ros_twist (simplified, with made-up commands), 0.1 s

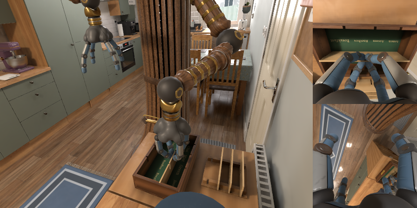R 405 44 349, 0 0 -100, 0 100 0, 195, tips 0 -110 179, 109 0 179, 0 109 179, -109 0 179. L 469 520 69, -2 -1 -100, -44 -90 2, 6, tips 0 13 178, 12 2 177, -2 -13 178, -13 -2 178. Base. Camera 865 843 580, -62 -62 -48, -67 74 -8

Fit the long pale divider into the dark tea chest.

right_twist: {linear: {x: 0.000, y: 0.000, z: 0.000}, angular: {x: 0.00, y: 0.00, z: 0.00}}
right_gripper: {position: 0.195}
right_thumb: {thumb_x: 0.000, thumb_y: 0.000, thumb_z: 0.000}
right_index: {index_x: 0.000, index_y: 0.000, index_z: 0.000}
right_middle: {middle_x: 0.000, middle_y: 0.000, middle_z: 0.000}
right_ring: {ring_x: 0.000, ring_y: 0.000, ring_z: 0.000}
left_twist: {linear: {x: 0.000, y: 0.000, z: 0.000}, angular: {x: 0.00, y: 0.00, z: 0.00}}
left_gripper: {position: 0.007}
left_thumb: {thumb_x: 0.000, thumb_y: 0.012, thumb_z: -0.005}
left_index: {index_x: 0.020, index_y: 0.004, index_z: -0.004}
left_middle: {middle_x: -0.004, middle_y: -0.013, middle_z: -0.004}
left_ring: {ring_x: -0.012, ring_y: 0.005, ring_z: -0.003}
cmd_vel: {linear: {x: 0.000, y: 0.000}, angular: {z: 0.00}}
